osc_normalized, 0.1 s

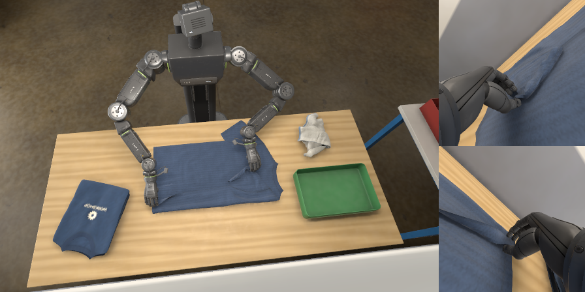R 694 -273 23, 42 0 -91, 91 0 42, 18, tips 13 25 104, 18 55 106, 3 57 106, -11 56 103, -24 58 92. L 558 242 26, 35 5 -93, -93 -13 -36, 17, tips 12 -26 104, 18 -55 106, 3 -56 106, -11 -56 103, -24 -57 92. Base. Camera 1037 3 1320, -44 6 -90, 11 99 1

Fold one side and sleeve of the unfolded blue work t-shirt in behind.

[-0.004, 0.000, 0.000, -0.002, 0.046, 0.000, 0.18, -0.002, 0.007, -0.001, 0.001, -0.007, 0.002, 0.000, 0.000, 0.000, 0.000, 0.010, 0.001, 0.002, 0.010, 0.001, -0.004, 0.001, 0.003, -0.003, 0.034, 0.000, 0.19, -0.001, -0.006, 0.001, 0.002, 0.010, -0.001, 0.000, 0.000, 0.000, 0.000, -0.010, 0.001, 0.003, -0.008, 0.000, 0.000, 0.000, 0.000]
